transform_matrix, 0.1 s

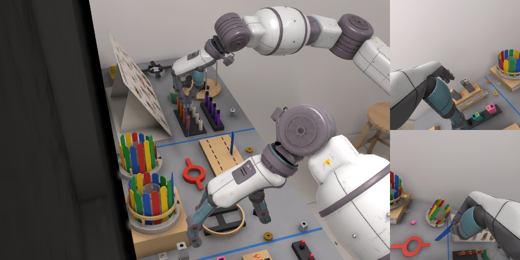R 799 -619 255, 7 -2 -100, 92 -37 7, 0, tips 21 48 153, 26 65 155, 9 54 81. L 858 -54 331, 0 0 -100, -100 0 0, 119, tips 22 14 152, 30 -130 154, 6 -130 154. Base. Camera 1068 451 975, -21 -77 -61, -96 27 -1
right matrix: 0.374 0.925 0.072 0.799 0.927 -0.373 -0.020 -0.619 0.008 0.074 -0.997 0.255; gripper: 0.000; thumb: 0.021 0.048 0.153; index: 0.026 0.065 0.155; middle: 0.009 0.054 0.081
left matrix: 0.001 -1.000 0.000 0.858 -1.000 -0.001 0.001 -0.054 -0.001 0.000 -1.000 0.331; gripper: 0.119; thumb: 0.022 0.014 0.152; index: 0.030 -0.130 0.154; middle: 0.006 -0.130 0.154
base: 0.000 0.000 0.000

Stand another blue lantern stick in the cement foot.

right matrix: 0.469 0.880 0.078 0.853 0.883 -0.467 -0.036 -0.617 0.005 0.086 -0.996 0.264; thumb: 0.023 0.060 0.149; index: 0.027 0.053 0.151; middle: 0.009 0.055 0.079
